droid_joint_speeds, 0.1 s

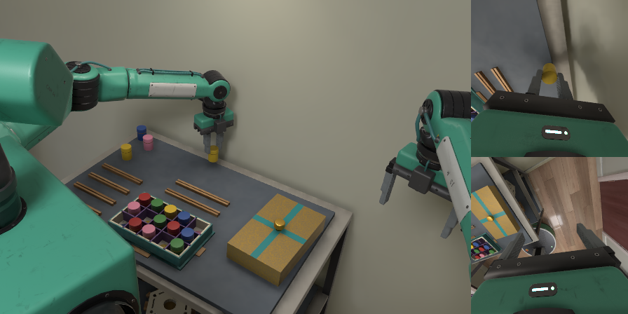R joints 102 46 -86 86 -82 103 -139, 647 -301 315, 0 0 -100, 0 -100 0, 110. L joints 87 35 -99 56 93 -79 -80, 763 345 78, 1 0 -100, 98 -21 1, 30. Torso joints 617. Base. Camera -39 -472 858, 61 55 -58, 70 -72 5

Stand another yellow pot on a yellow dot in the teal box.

[0.00, -0.01, 0.00, -0.01, 0.00, 0.01, 0.00, 0.00, 0.21, 0.30, 0.07, 0.64, -0.03, -0.23, 0.12, 0.81, -0.004, 0.000, 0.000, 0.00]
